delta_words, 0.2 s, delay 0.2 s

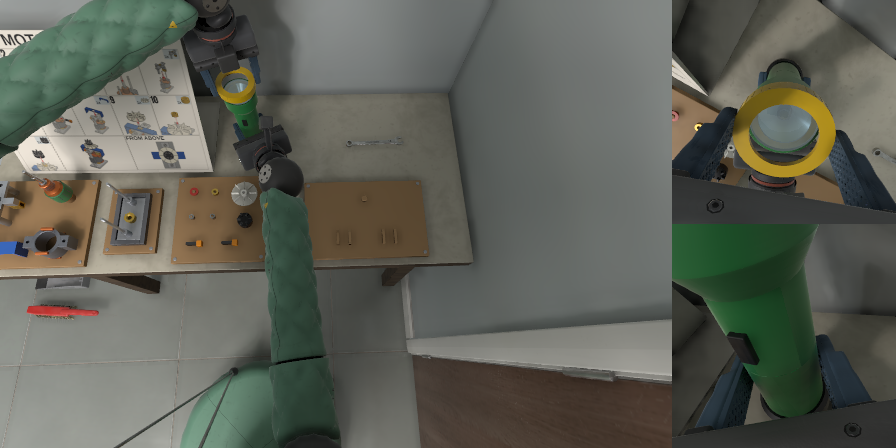R -181 740 484, -43 35 83, 89 0 46, 49. L -181 596 483, 0 100 0, 93 0 36, 74. Camera 789, 2 95 31, 100 -2 0

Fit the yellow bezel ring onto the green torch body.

R up 1 near 1 tipaway 0 close 13 L down 2 tipaway 0 close 6
